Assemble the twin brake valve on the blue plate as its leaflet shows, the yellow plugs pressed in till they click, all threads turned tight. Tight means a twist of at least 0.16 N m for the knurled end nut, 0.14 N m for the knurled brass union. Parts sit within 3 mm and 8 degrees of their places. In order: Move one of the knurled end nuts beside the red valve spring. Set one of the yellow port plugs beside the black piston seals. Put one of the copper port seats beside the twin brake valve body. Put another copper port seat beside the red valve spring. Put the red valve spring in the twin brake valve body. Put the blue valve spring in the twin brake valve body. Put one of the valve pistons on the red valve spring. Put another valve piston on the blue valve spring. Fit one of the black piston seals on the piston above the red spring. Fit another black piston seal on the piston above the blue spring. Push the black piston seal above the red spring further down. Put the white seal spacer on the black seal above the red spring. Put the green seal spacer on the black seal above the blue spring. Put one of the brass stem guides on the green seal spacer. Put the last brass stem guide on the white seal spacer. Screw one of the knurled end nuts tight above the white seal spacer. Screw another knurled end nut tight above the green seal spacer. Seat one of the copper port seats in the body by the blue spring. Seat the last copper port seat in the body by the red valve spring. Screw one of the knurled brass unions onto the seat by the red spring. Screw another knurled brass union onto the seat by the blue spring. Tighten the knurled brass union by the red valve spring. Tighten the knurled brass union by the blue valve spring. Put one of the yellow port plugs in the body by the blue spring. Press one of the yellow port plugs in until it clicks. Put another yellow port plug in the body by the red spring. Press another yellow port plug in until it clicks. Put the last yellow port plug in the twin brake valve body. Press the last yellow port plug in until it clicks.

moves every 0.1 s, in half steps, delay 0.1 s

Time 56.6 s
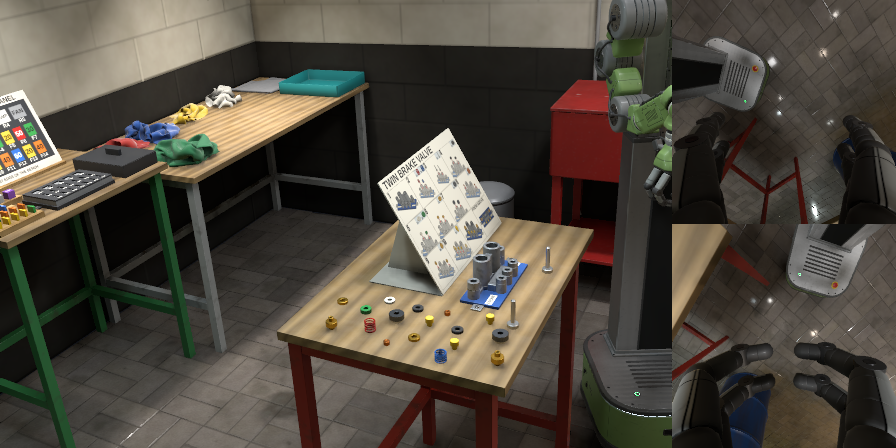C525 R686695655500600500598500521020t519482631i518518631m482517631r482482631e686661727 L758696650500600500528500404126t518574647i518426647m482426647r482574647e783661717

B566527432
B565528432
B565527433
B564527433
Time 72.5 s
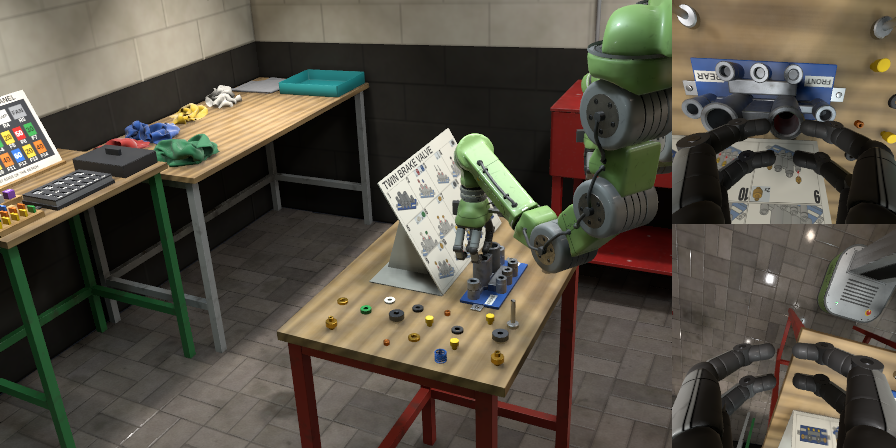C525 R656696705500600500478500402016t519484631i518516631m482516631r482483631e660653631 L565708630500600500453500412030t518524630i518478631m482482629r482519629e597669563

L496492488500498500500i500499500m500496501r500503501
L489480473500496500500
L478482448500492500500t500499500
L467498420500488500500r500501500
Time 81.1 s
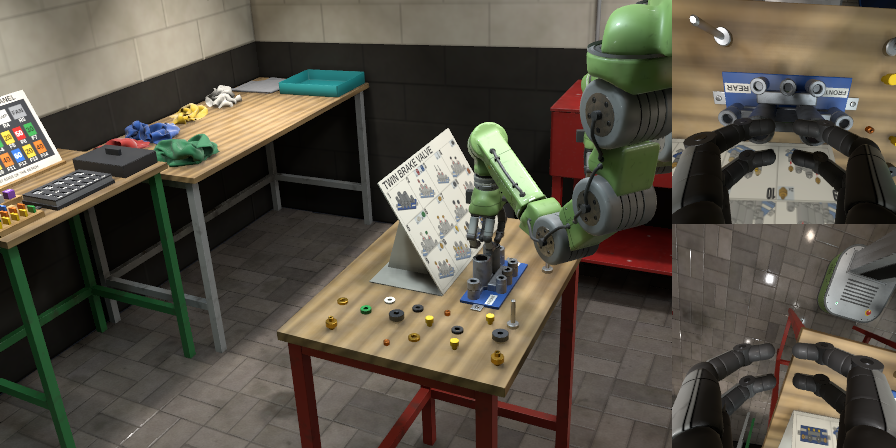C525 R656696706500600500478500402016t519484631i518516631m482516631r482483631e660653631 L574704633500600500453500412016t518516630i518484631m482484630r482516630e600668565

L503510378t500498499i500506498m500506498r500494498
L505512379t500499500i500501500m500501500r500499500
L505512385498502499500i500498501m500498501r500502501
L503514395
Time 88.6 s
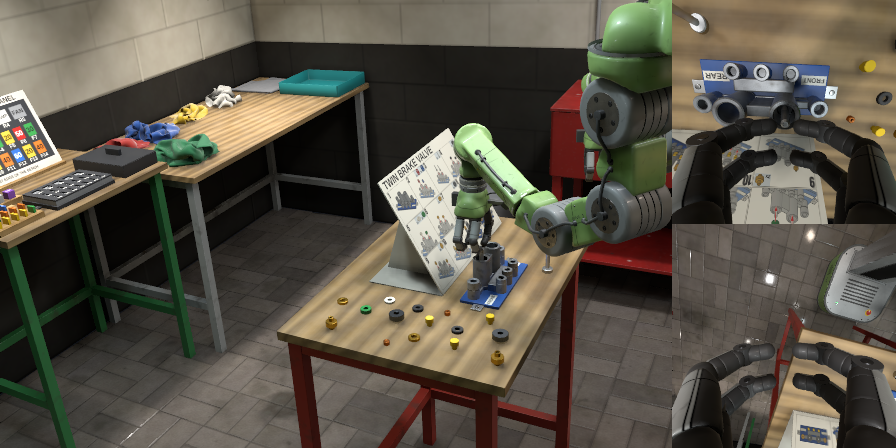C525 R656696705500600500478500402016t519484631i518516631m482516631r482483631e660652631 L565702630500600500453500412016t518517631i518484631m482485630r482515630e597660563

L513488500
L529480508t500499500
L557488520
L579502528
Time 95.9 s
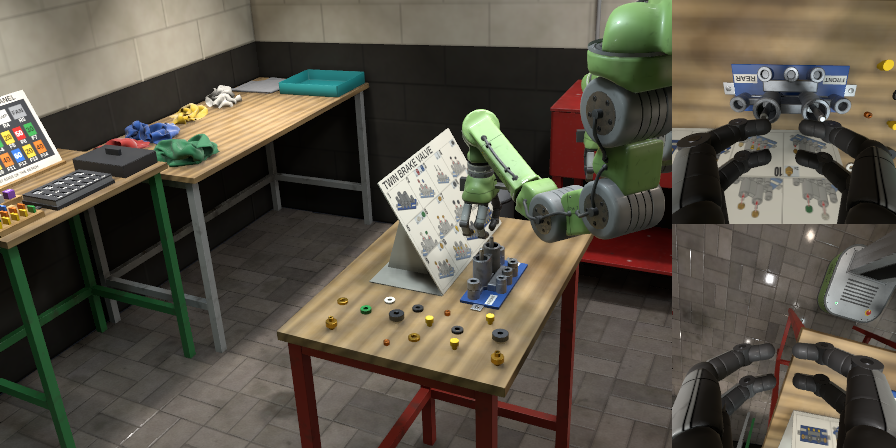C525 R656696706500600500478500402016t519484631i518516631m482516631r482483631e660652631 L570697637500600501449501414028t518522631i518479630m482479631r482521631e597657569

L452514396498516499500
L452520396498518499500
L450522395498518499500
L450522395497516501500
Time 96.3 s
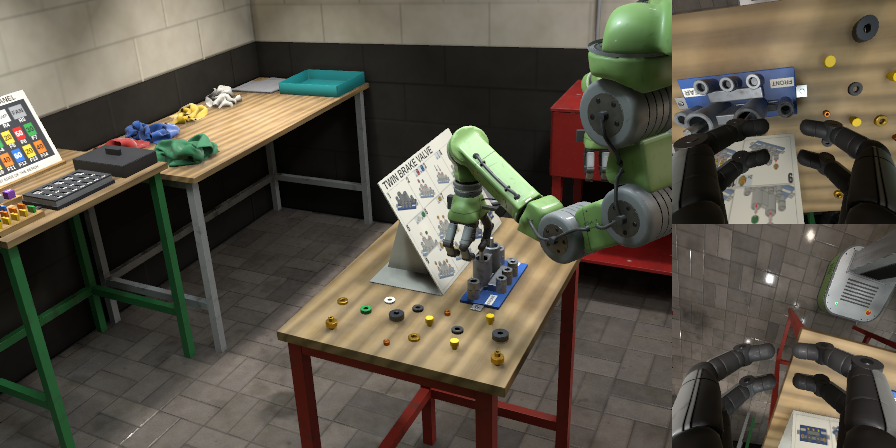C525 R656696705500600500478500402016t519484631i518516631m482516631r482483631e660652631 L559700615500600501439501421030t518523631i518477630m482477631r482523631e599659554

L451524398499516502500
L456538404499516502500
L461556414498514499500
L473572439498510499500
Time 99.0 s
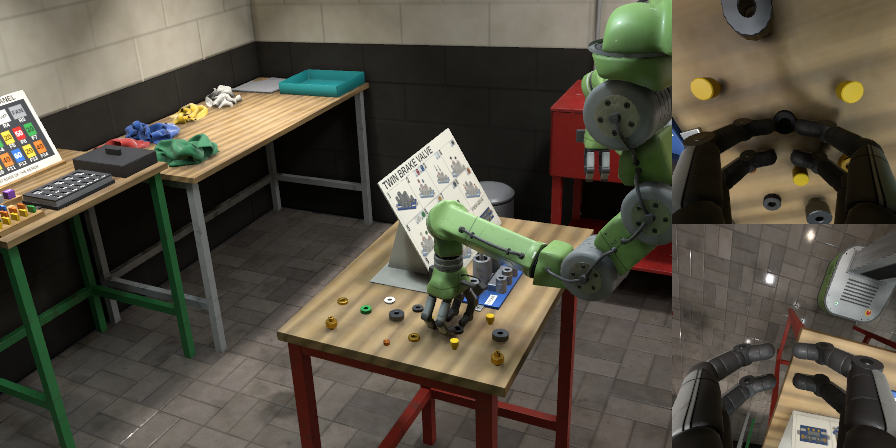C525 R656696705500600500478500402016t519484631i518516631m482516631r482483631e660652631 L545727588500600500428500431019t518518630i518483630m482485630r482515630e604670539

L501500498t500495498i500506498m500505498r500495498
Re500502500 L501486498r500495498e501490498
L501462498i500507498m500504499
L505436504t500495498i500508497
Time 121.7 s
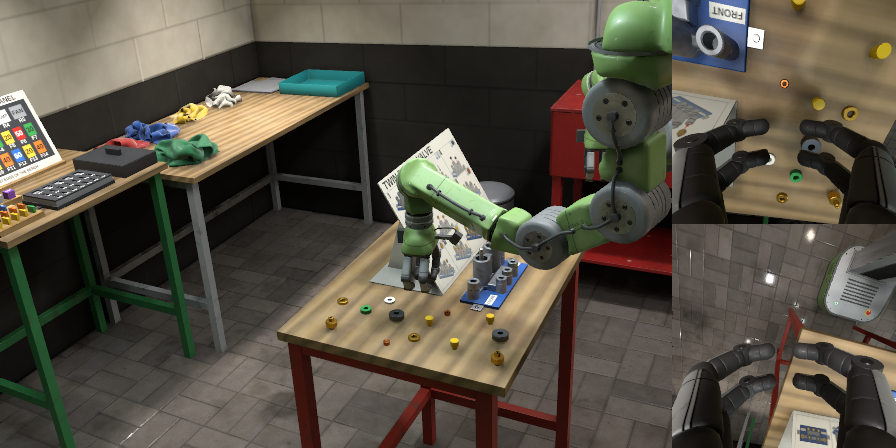C525 R656696705500600500478500402016t519484631i518516631m482516631r482483631e660652631 L531712606501600500462500408029t518523630i518477630m482477630r482523630e587661555

L447522541501518503500
L461516545501512503500
L465518551501512503500
L461518556501512503500
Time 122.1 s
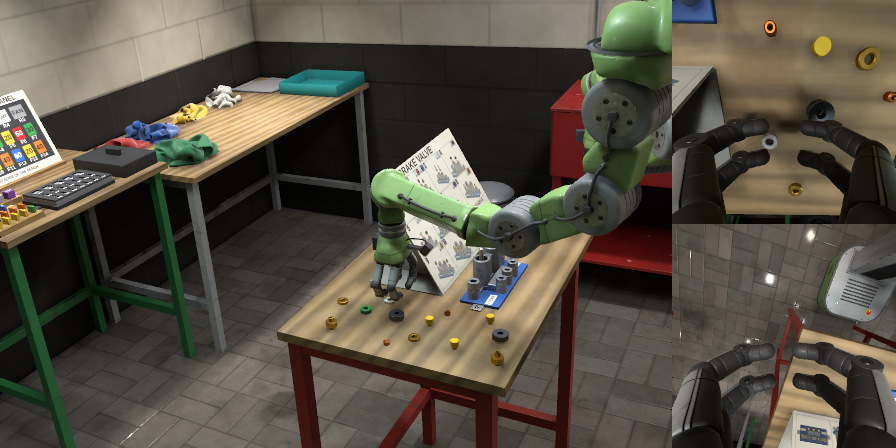C525 R656696705500600500478500402016t519484631i518516631m482516631r482483631e660652631 L518718614501600500449500414029t518523630i518477630m482477630r482523630e576657563

L469516544502510501500
L482514527502506501500
hold
L501500503
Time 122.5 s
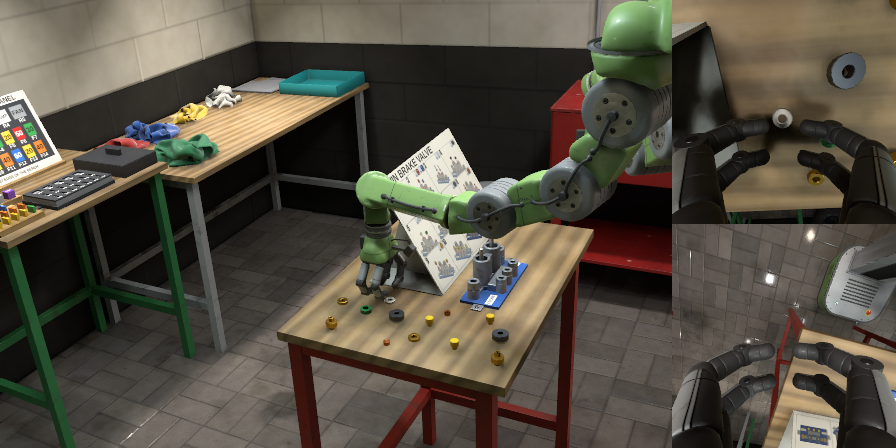C525 R656696706500600500478500402016t519484631i518516631m482516631r482483631e660652631 L511722623501600500443500418029t518523630i518477630m482477630r482523630e568651571

hold
hold
hold
hold
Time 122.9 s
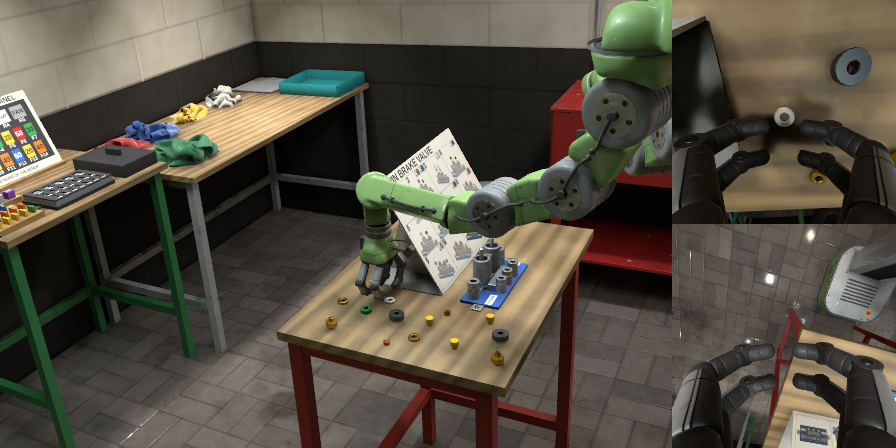C525 R656696705500600500478500402016t519484631i518516631m482516631r482483631e660652630 L511722623500600500443500418029t518523630i518477630m482477630r482523630e568652572

L501512498
L503526499t500497500i500503500m500503500r500498500
L503526497t500495500i500505500m500505500r500495500
L503518497t500495500
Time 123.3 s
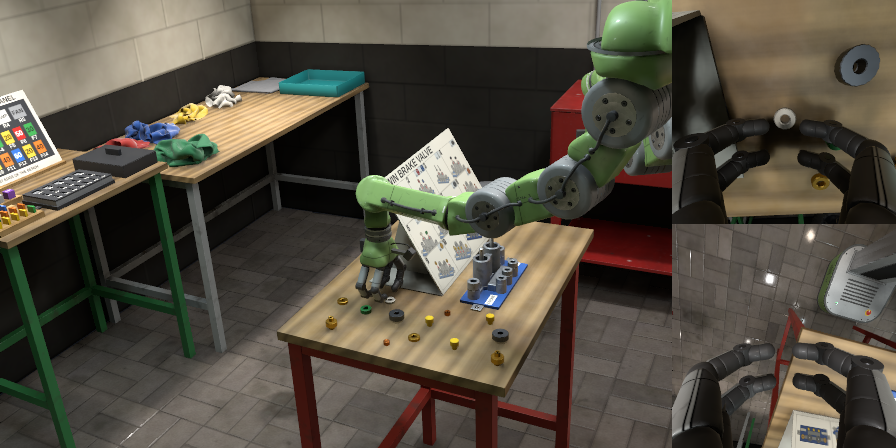C525 R656696705500600500478500402016t519484631i518516631m482516631r482483631e660652631 L511725623500600500443500418028t518522630i518478630m482478630r482522630e568652572

Li500505500m500505500r500495500
Lt500498500i500505500m500505500r500495500
L501500496t500503500i500499500r500495500
Lt500500499i500503498m500501499r500499499
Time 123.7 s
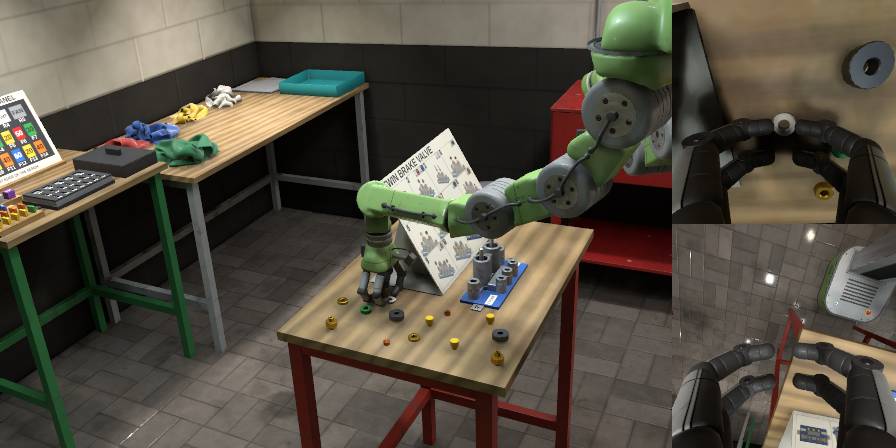C525 R656696705500600500478500402016t519484631i518516631m482516631r482483631e660652631 L511727623500600500443500418020t518518631i518482631m482484630r482516630e568652572

L502498494t500498498i500505497m500503498r500498498
L512484483m500502498
L524470468t500496499i500506499m500504499r500496499
L538468454500498500500t500495499i500507498m500504499r500496499
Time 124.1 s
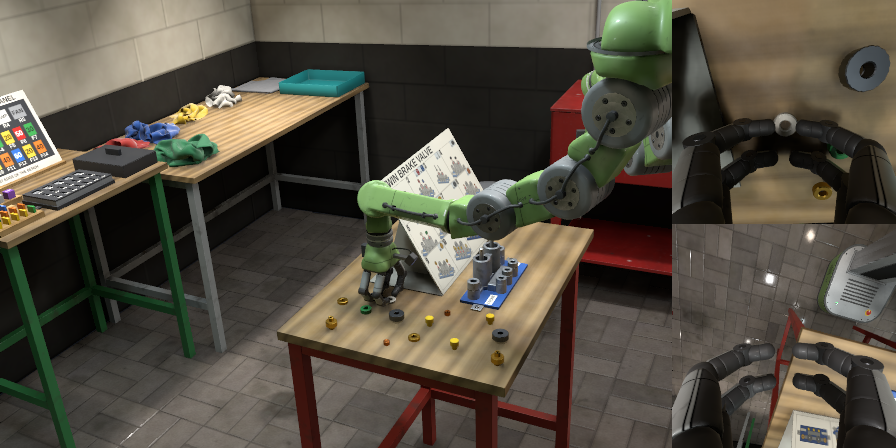C525 R656696706500600500478500402016t519484631i518516631m482516631r482483631e660652631 L512726622500600500443500418019t518519630i518484630m482487629r482513629e569654571

L544470448
L540478453498498499500t500494498i500508497r500498500
L537482462498498499500m500501500
L551474465
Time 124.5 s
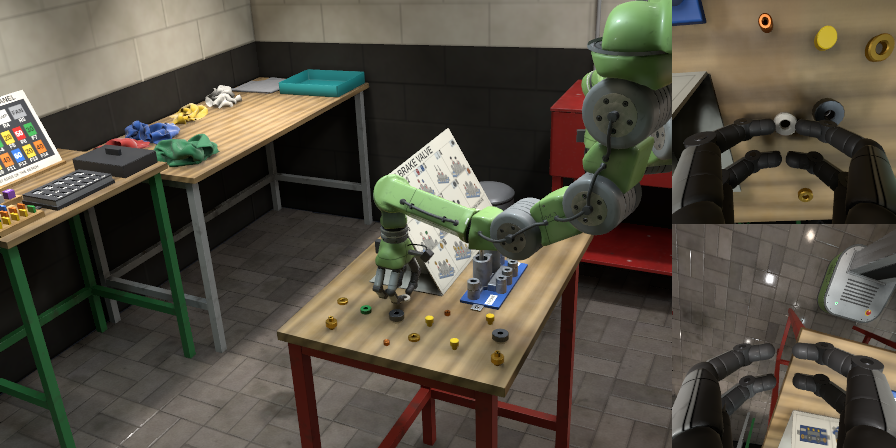C525 R657696705500600500478500402016t519484631i518516631m482516631r482483631e660652631 L520720613499600500444500417019t518518631i518484631m482491628r482510628e579660562

L569464467498496499500
L584454490
L591448518501496498500
L587448542501494498500
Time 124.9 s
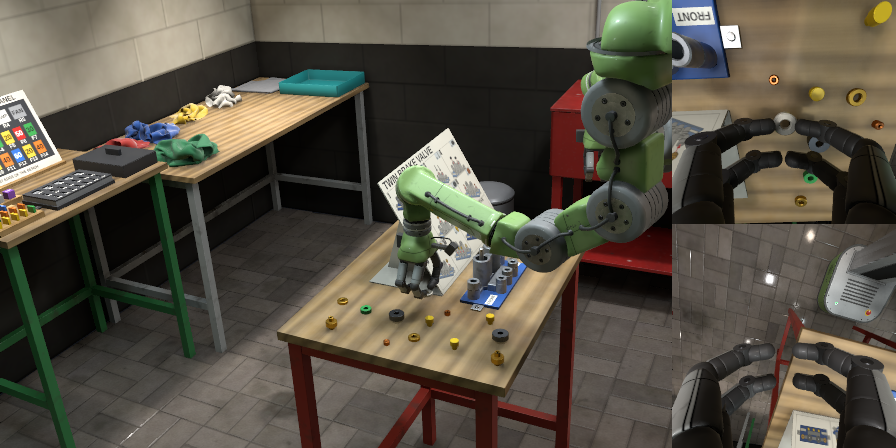C525 R656696705500600500478500402016t519484631i518516631m482516631r482483631e660652631 L534713607499600500446500416019t518518632i518484631m482491628r482509628e589663554

L582450557499494497500
L577452565499496497500
L575456565499496497500
Re500502500 L571464557501496498500e513472528
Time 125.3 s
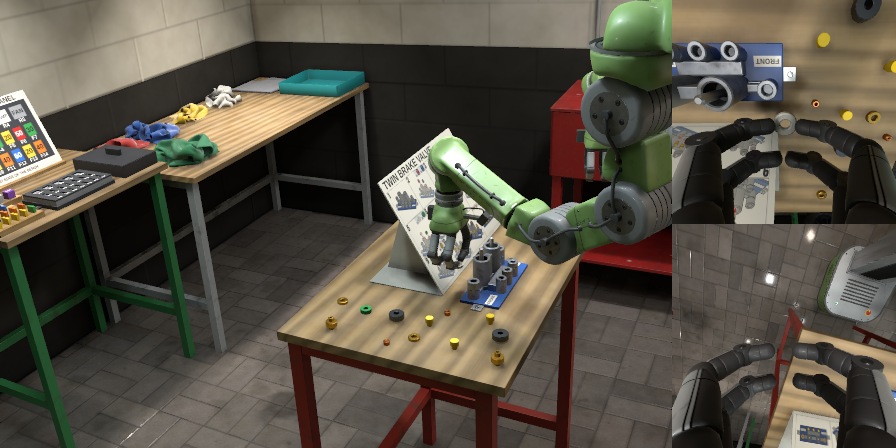C525 R656696705500600500478500402016t519484631i518516631m482516631r482483631e660652631 L552702618499600500449500414019t518518632i518484631m482491628r482509628e594660557

L562474547
L541494529500498500500
L521508514
L507510505
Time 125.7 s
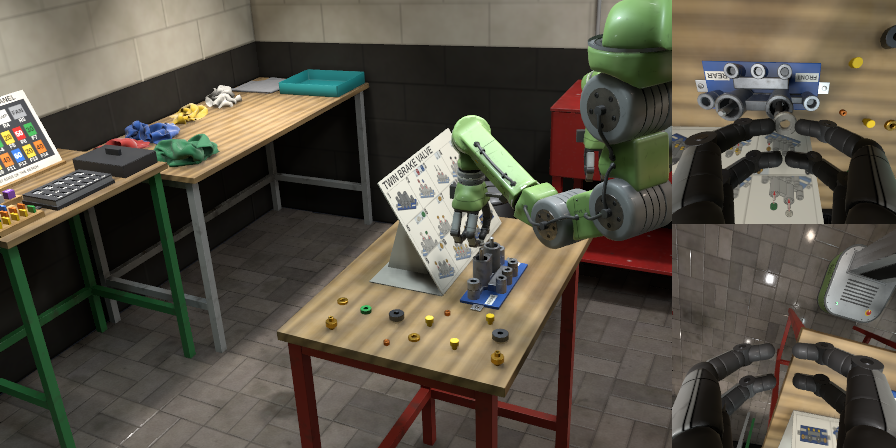C525 R656696705500600500478500402016t519484631i518516631m482516631r482483631e660652631 L564697629499600499451499413019t518518632i518484631m482491628r482509628e597656562

L500502500503500499500
hold
hold
hold
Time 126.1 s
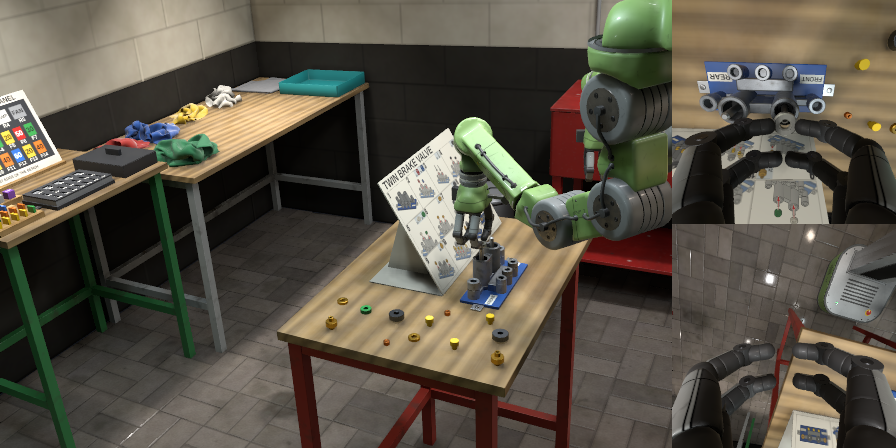C525 R656696705500600500478500402016t519484631i518516631m482516631r482483631e660652631 L565699630500600500451500413019t518518632i518484631m482491628r482509628e597657563

hold
hold
hold
L501512498
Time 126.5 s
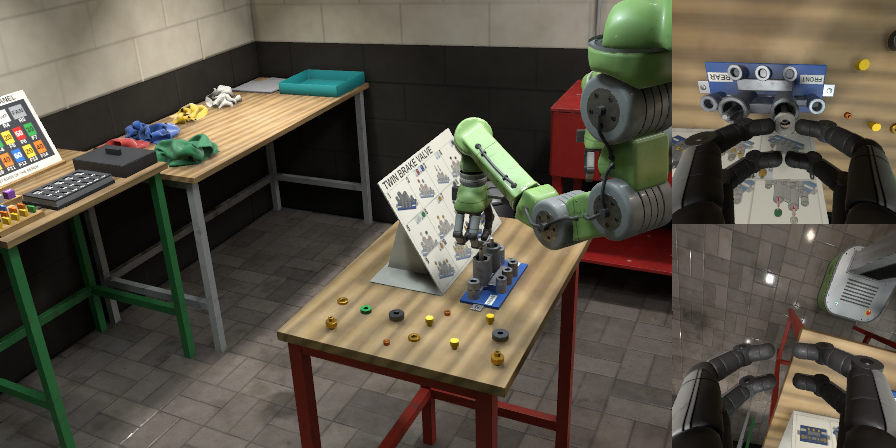C525 R656696705500600500478500402016t519484631i518516631m482516631r482483631e660652631 L565699630500600500451500413019t518518632i518484631m482491628r482509628e597657563

L503524499
L503530499
L501530496
L501524496
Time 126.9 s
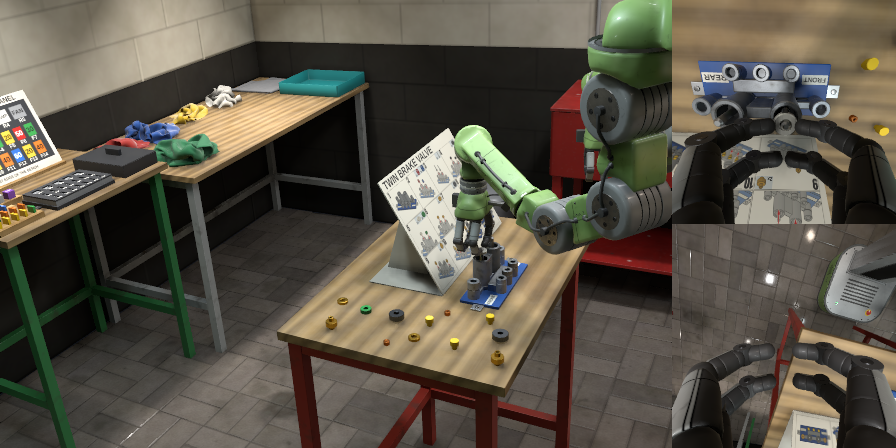C525 R656696705500600500478500402016t519484631i518516631m482516631r482483631e660652631 L565704630500600500451500413019t518518632i518484631m482491628r482509628e597659562

L501516496t500496498i500506497
L501508496500496500500t500499499i500502499
L499502497500494500500t500501500i500499500m500499500r500501500
Lt500502500i500498500m500498500r500502500
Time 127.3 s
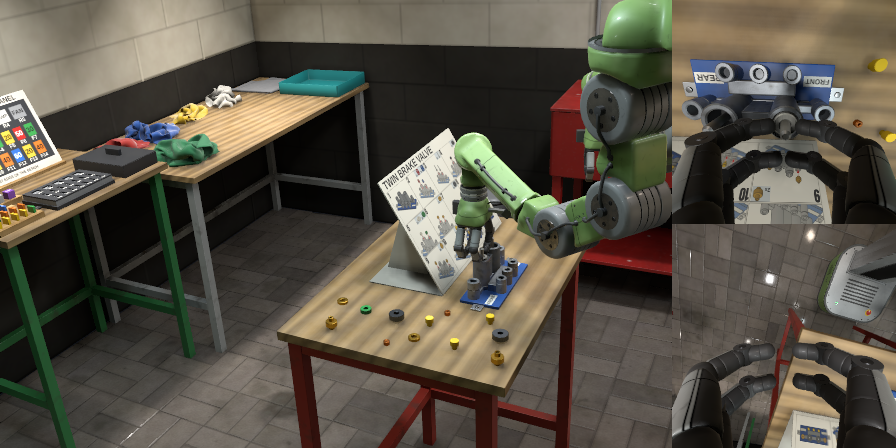C525 R656696705500600500478500402016t519484631i518516631m482516631r482483631e660652631 L565707630500600500452500412019t518518631i518484631m482491628r482509628e598661562

Lt500503500i500497500m500497500r500503500
Lt500505499i500494499m500490501r500510501
Lt500503499i500496499m500490502r500510502
Lm500492502r500508502
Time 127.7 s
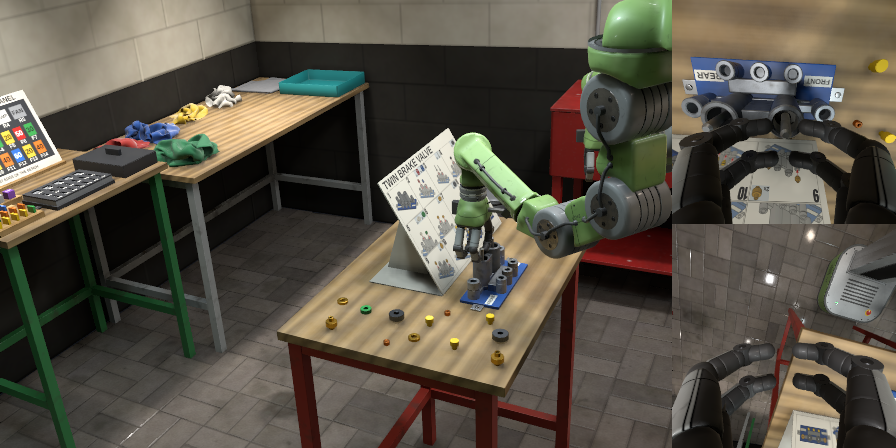C525 R656696705500600500478500402016t519484631i518516631m482516631r482483631e660652631 L565707630500600500453500412027t518522631i518479631m482485629r482515629e598661562

Lt500499500m500495501
L501494496m500497501r500503501
L501474496t500501500i500499500
L498452493t500501500
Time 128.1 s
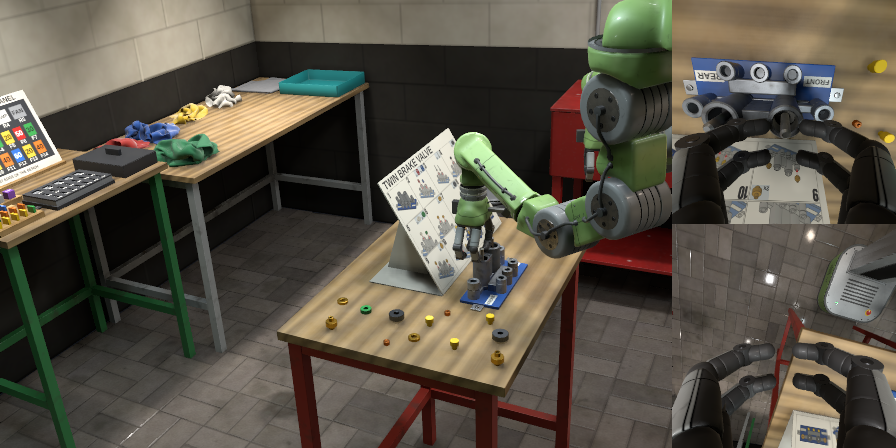C525 R656696705500600500478500402016t519484631i518516631m482516631r482483631e660652631 L565706630500600500453500412028t518522631i518478630m482478630r482522630e598661562

L486438480m500499500
L471440462
L454468443
L441502428
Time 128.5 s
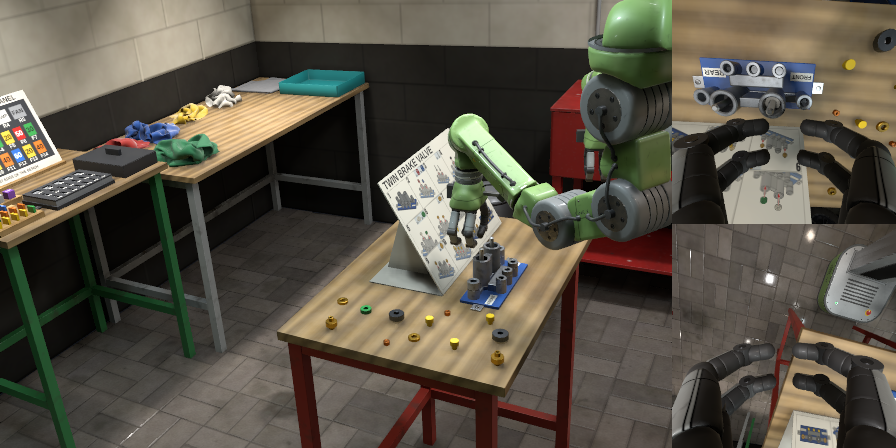C525 R656696706500600500478500402016t519484631i518516631m482516631r482483631e660652631 L561694625500600500453500412030t518523631i518477631m482478630r482522631e597656561

L433526421500502500500
L430534422
L427538432
L420540444
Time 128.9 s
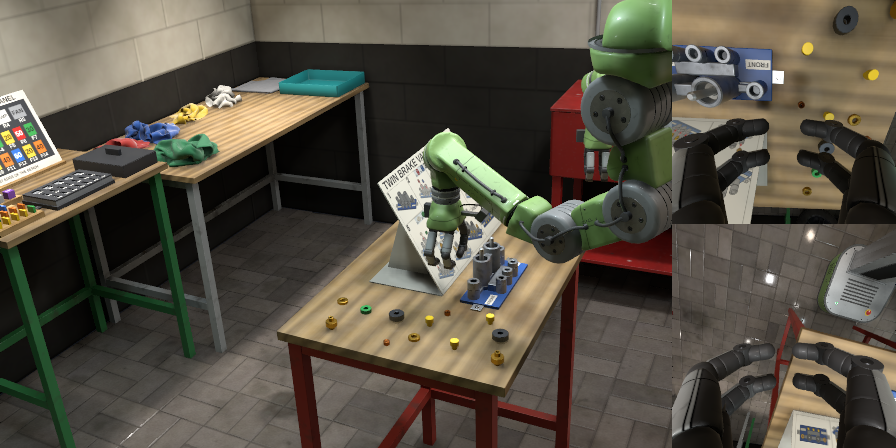C525 R656696705500600500478500402016t519484631i518516631m482516631r482483631e660652631 L546700609501600501453501412030t518523631i518477631m482477630r482522631e595658553

L411542464
L406542484499502502500
L404538506
L405536523
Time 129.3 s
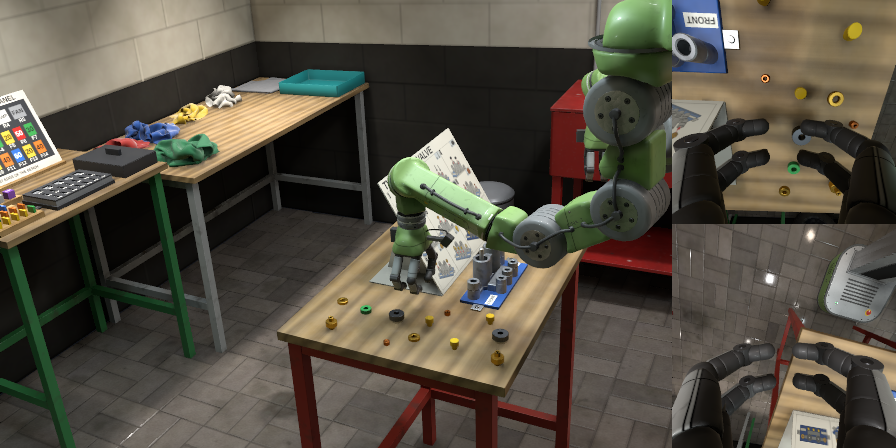C525 R656696705500600500478500402016t519484631i518516631m482516631r482483631e660652631 L526709603501600500452501412030t518523631i518477631m482477630r482522631e586660554

L404534532
L407534535
L418530534
L432528529
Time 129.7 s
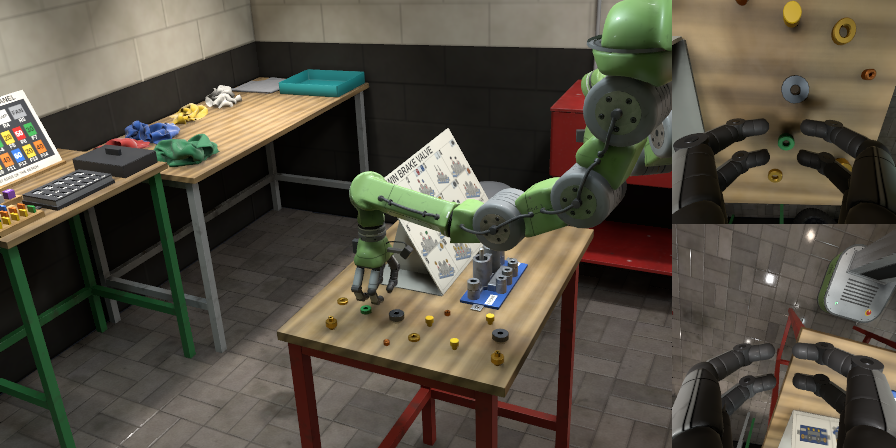C525 R656696705500600500478500402016t519484631i518516631m482516631r482483631e660652631 L506717609501600499452500412030t518523631i518477631m482477630r482522631e570654563

L455522520501502503500
L474514512
L492506506
hold
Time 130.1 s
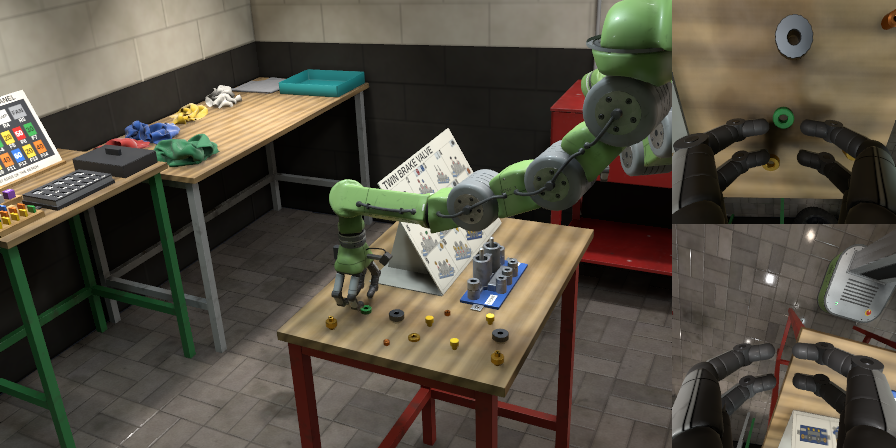C525 R656696705500600500478500402016t519484631i518516631m482516631r482483631e660652631 L497722613501600499451500413030t518523631i518477631m482477630r482522631e559646570

L503498499
hold
hold
hold
L501510498
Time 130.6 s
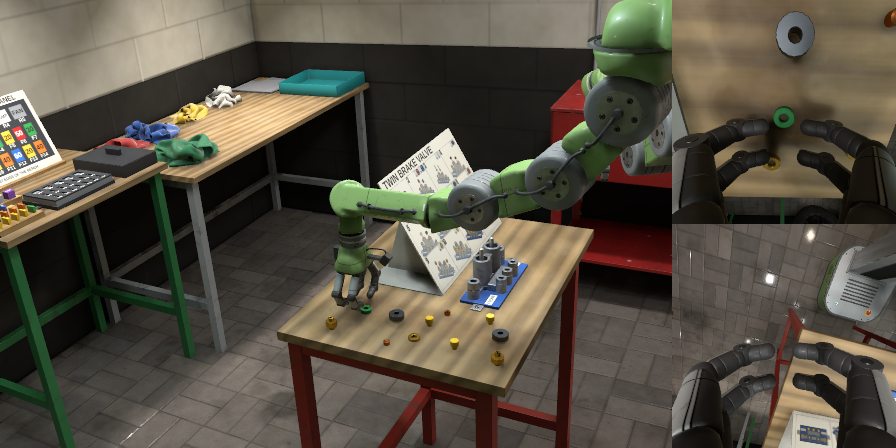C525 R656696705500600500478500402016t519484631i518516631m482516631r482483631e660652631 L497722613500600500451500413030t518523631i518477631m482477630r482522631e559646570

L503522499t500496500i500503500m500503500r500497500
L503522497t500494500i500505500m500505500r500495500
L501514498i500505500r500495500
L501506498t500497500i500505500m500505500r500495500
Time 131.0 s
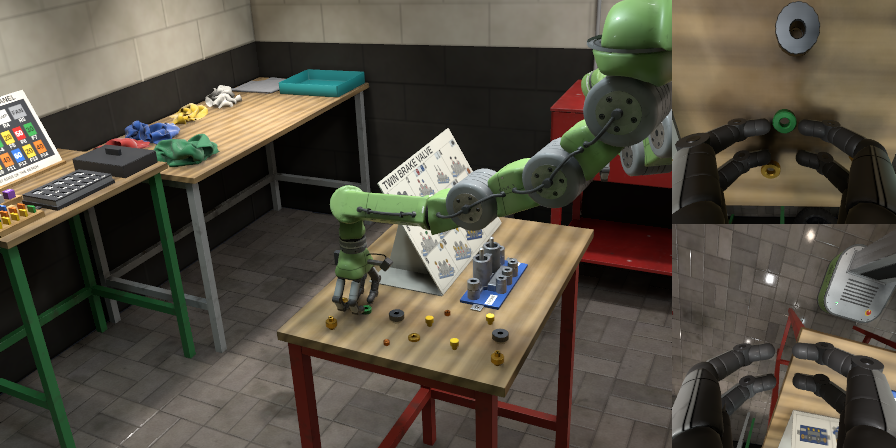C525 R656696705500600500478500402016t519484631i518516631m482516631r482483631e660652631 L497726614500600500451500413024t518520631i518480631m482480630r482520631e558646570

Lt500498500i500505500m500505500r500495500
Lt500502499i500501499m500501499r500499499
Lt500500498i500504498m500502498r500497498
L503496497t500498498i500505497m500503498r500497498
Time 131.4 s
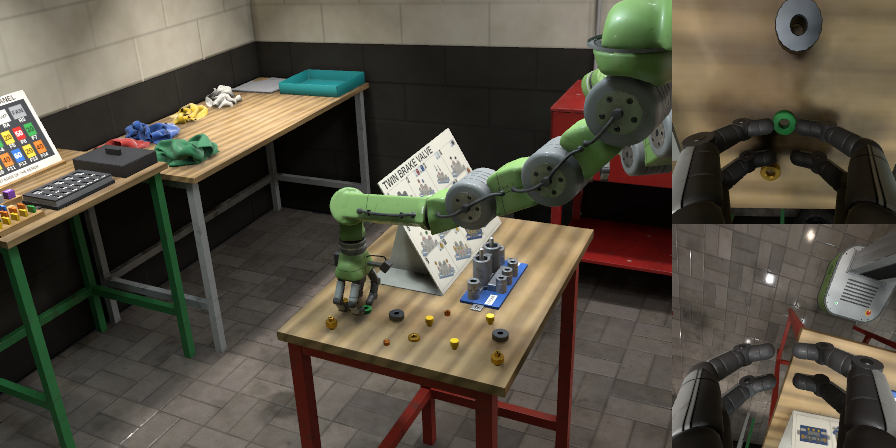C525 R656696705500600500478500402016t519484631i518516631m482516631r482483631e660652631 L497726614500600500451500413020t518518631i518482631m482485630r482515631e558646570

L508474496t500496499i500505498m500504499r500496498
L517448495t500495499i500506498m500504499r500496499
L546434491i500507498m500504499r500496499
L577432485t500494498
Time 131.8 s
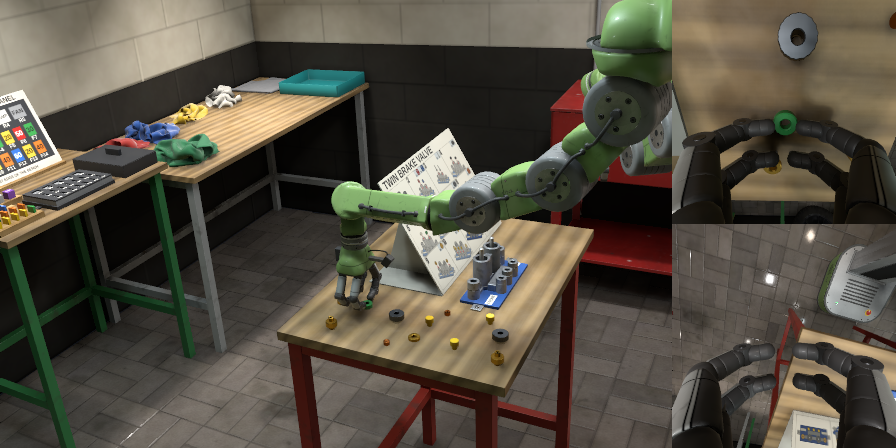C525 R656696705500600500478500402016t519484631i518516631m482516631r482483631e660652631 L498721613500600500451500413020t518518630i518483630m482488628r482511628e561648569

L600446482500498500500i500508497
L610460484
L614470485
L612472489
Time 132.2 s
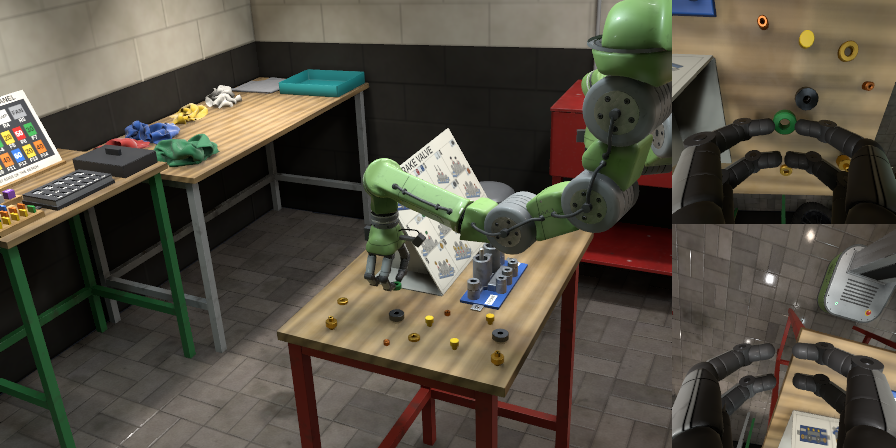C525 R657696705500600500478500402016t519484631i518516631m482516631r482483631e660652631 L517710610499600501452500413019t518518631i518483631m482491628r482508628e577657561

L610472501
L608472517
L603470539
L594470557
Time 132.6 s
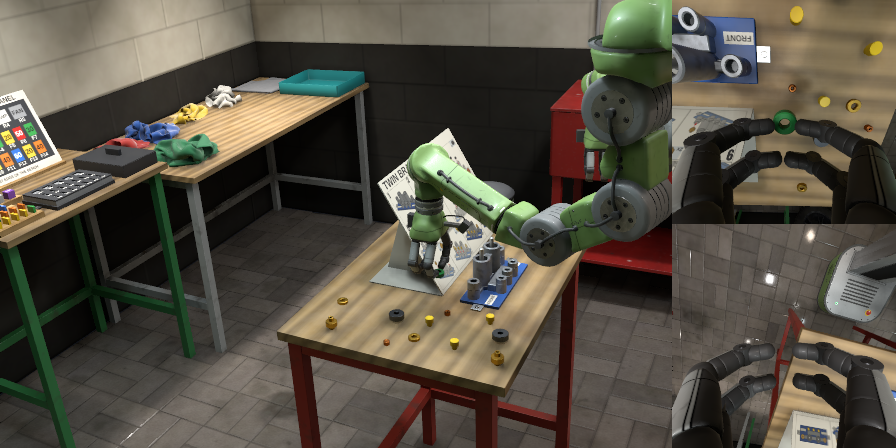C525 R656696705500600500478500402016t519484631i518516631m482516631r482483631e660652631 L541703611499600501452500412019t518518631i518483631m482491628r482508628e592660555

L582470574
L574470584
L568472588
L567476587
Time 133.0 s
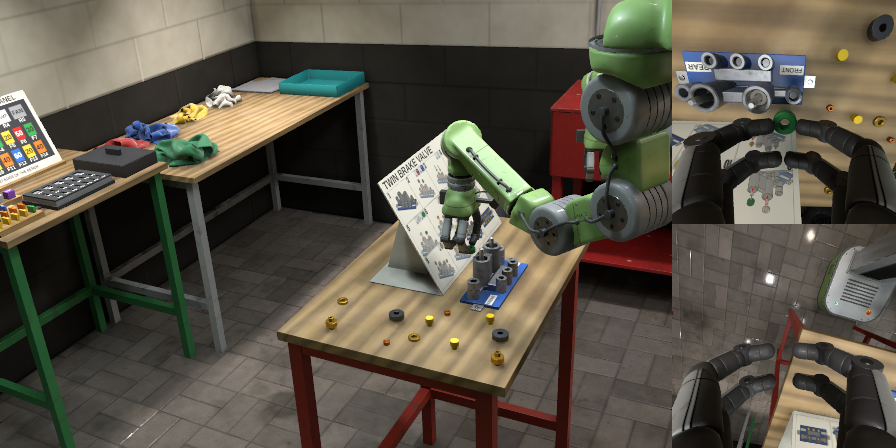C525 R656696705500600500478500402016t519484631i518516631m482516631r482483631e660652631 L559697626499600500452499412019t518518631i518483631m482491628r482508628e596657562

L562492577
L552508563
L531520539
L512522515
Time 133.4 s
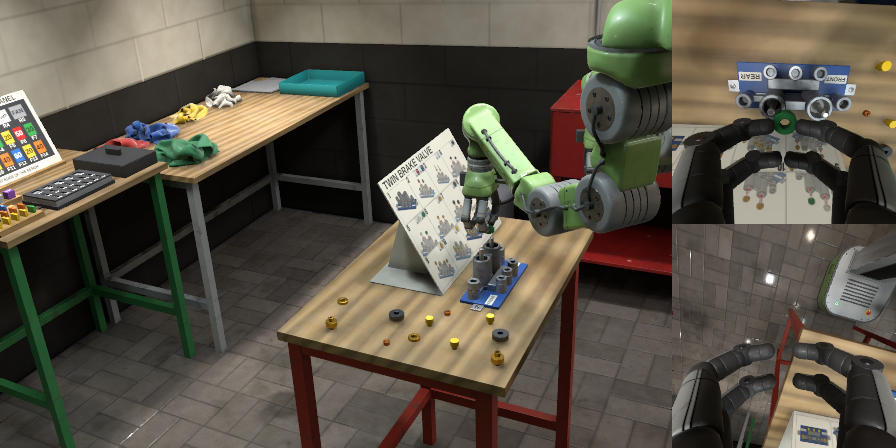C525 R656696706500600500478500402016t519484631i518516631m482516631r482483631e660652631 L572695643499600499452499413019t518518631i518483631m482491628r482508628e597655573

L502516501
hold
L499500496
hold
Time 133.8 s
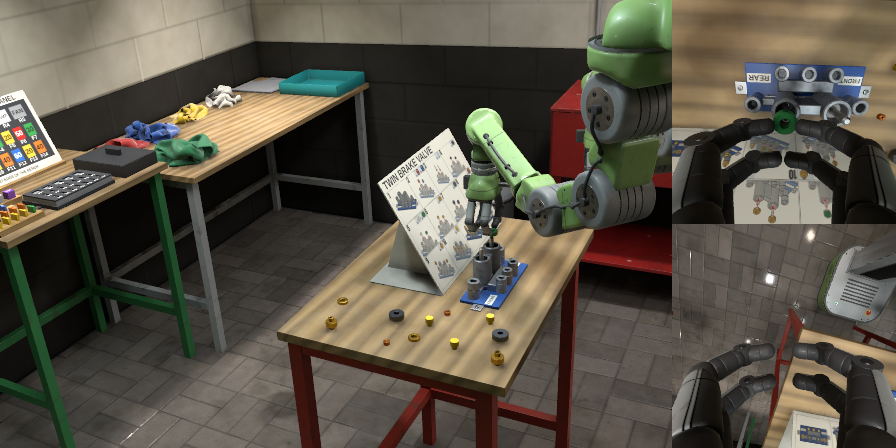C525 R656696705500600500478500402016t519484631i518516631m482516631r482483631e660652631 L574699645500600500452500412019t518518631i518483631m482491628r482508628e598656575

hold
hold
hold
L499510497
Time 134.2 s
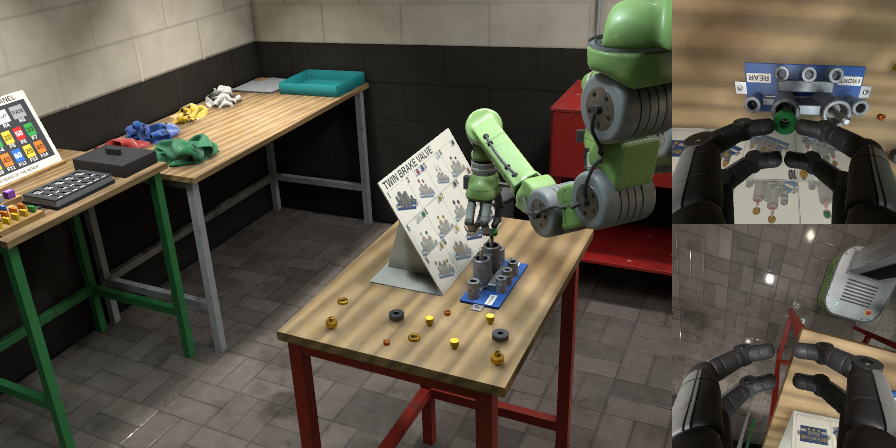C525 R656696705500600500478500402016t519484631i518516631m482516631r482483631e660652631 L574699645500600500452500413019t518518631i518483631m482491628r482508628e598656574

L501522498
L501526498
L501526496
L501522496
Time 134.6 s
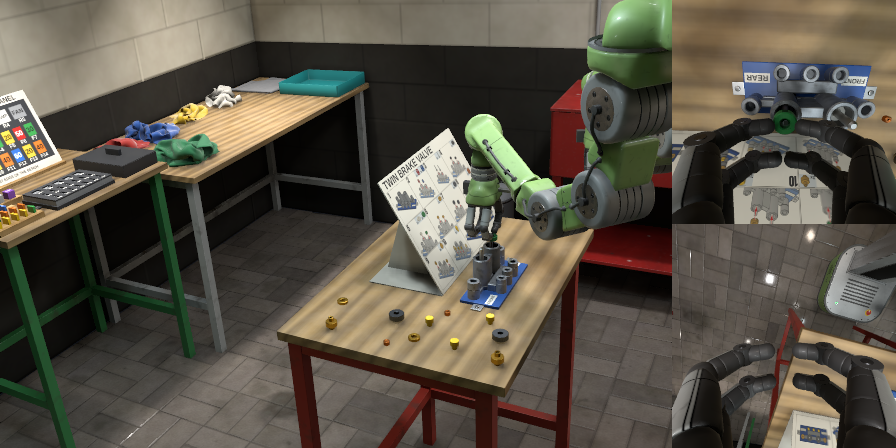C525 R656696705500600500478500402016t519484631i518516631m482516631r482483631e660652631 L574703645500600500452500413019t518518631i518483631m482491628r482508628e598658574

L501514496t500496498i500506497
L499504497500498500500t500499499i500502499
L499500496500496500500t500501500i500499500m500499500r500501500
Lt500502500i500498500m500498500r500502500
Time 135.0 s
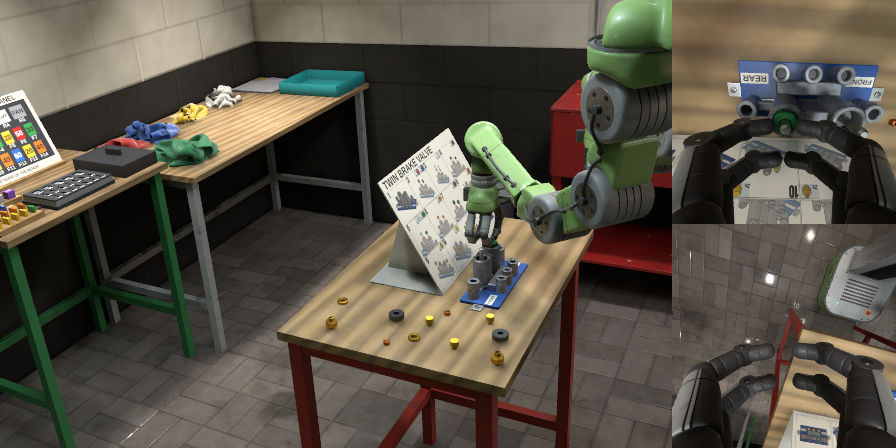C525 R656696705500600500478500402016t519484631i518516631m482516631r482483631e660652631 L573706645500600500452500412019t518518631i518483631m482491628r482508628e598659574

Lt500503500i500497500m500497500r500503500
Lt500505500i500494500m500490502r500511502
Lt500503499i500496499m500490502r500511502
Lt500501499m500492502r500509502
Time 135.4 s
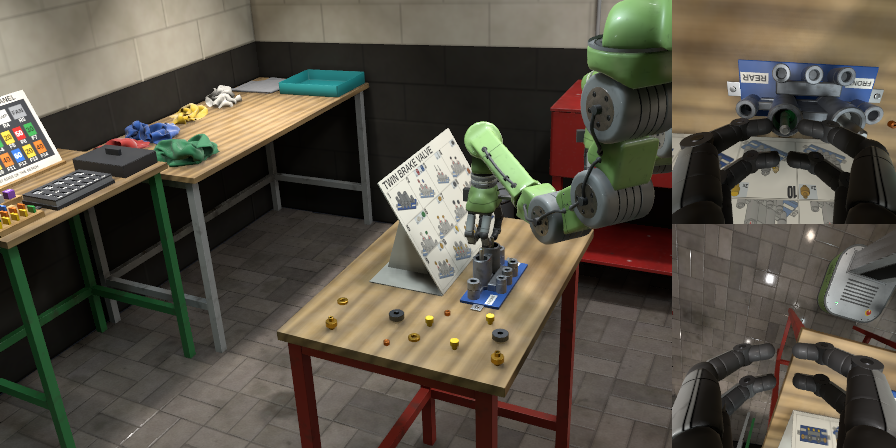C525 R656696705500600500478500402016t519484631i518516631m482516631r482483631e660652631 L573706645500600500453500412026t518521631i518480631m482487628r482513628e598660573

L501498498
L501494498m500497501r500503501
L501472496
L496448492500504500500
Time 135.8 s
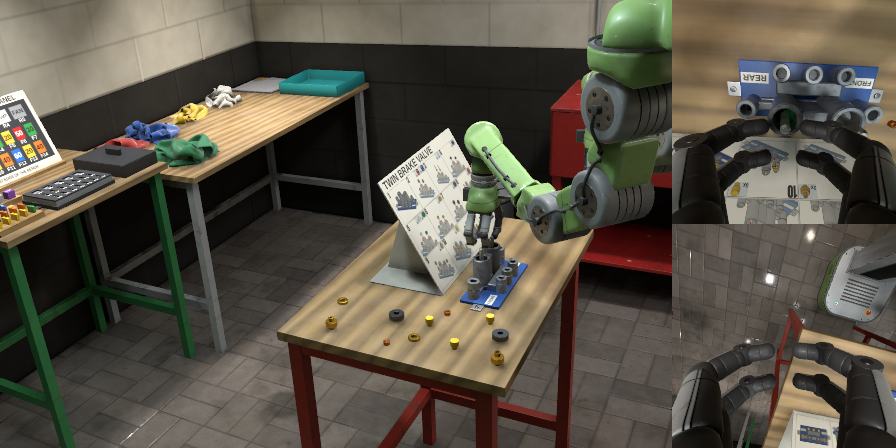C525 R656696705500600500478500402016t519484631i518516631m482516631r482483631e660652631 L573706645500600500453500412029t518522630i518478630m482479630r482521630e598659574

L483434475501518498500
L468438453499534496500m500499500
L450466431496552494500
L437498416493566495500
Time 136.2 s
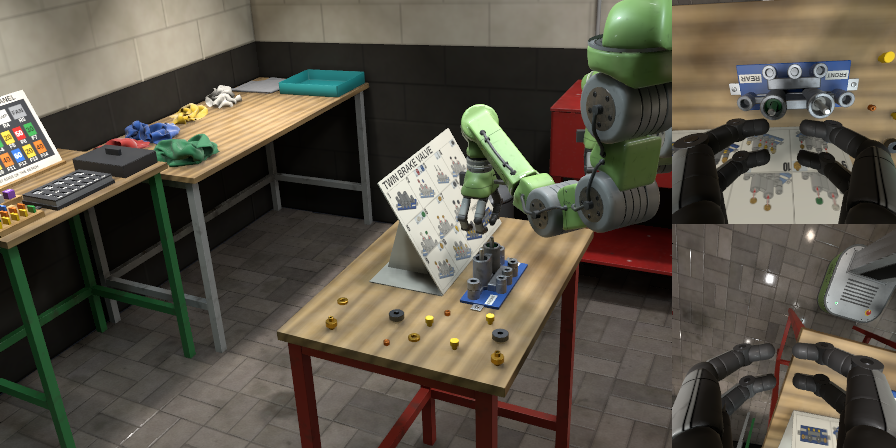C525 R656696706500600500478500402016t519484631i518516631m482516631r482483631e660652631 L570694640501600500442501418029t518522630i518478630m482478630r482522630e596654571

L432520410493570495500
L433526408491570497500
L432528410490570499500
L432528412492572499500
